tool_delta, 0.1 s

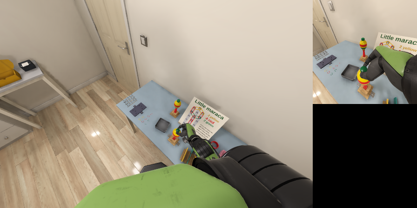R 142 646 246, -51 82 25, 44 0 90, 9, tips 15 30 124, 15 64 125, 7 45 63, -10 43 56. Base. Head -12 55. Camera 863, 0 82 57, 100 0 0

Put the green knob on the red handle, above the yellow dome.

R500500500500498500491t501504499i500496499m500500500r500500500 B500500500
